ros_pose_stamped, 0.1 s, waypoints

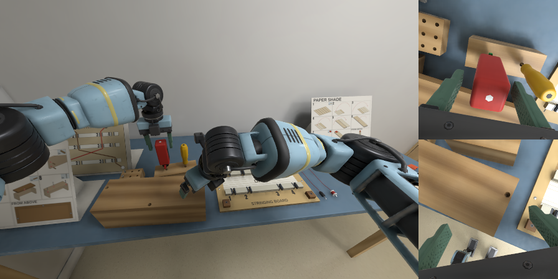R 438 -8 189, 35 24 -90, 57 -82 0, 110. L 623 140 205, 0 0 -100, 11 -99 0, 68. Base. Camera 158 -9 547, 82 -8 -57, -10 -99 0
right_pose: {position: {x: 0.4378, y: -0.0079, z: 0.1887}, orientation: {x: -0.932, y: -0.289, z: -0.209, w: 0.063}}
right_gripper: {position: 0.1100}
left_pose: {position: {x: 0.6226, y: 0.1396, z: 0.2051}, orientation: {x: -0.999, y: -0.054, z: 0.001, w: 0.001}}
left_gripper: {position: 0.0681}
base: {forward: 0.0000, left: 0.0000, turn_left: 0.000}

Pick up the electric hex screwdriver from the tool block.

right_pose: {position: {x: 0.4381, y: -0.0079, z: 0.1890}, orientation: {x: -0.933, y: -0.288, z: -0.208, w: 0.063}}
left_pose: {position: {x: 0.6224, y: 0.1398, z: 0.1871}, orientation: {x: -0.999, y: -0.049, z: -0.003, w: 0.000}}
base: {forward: -0.0006, left: 0.0000, turn_left: 0.000}
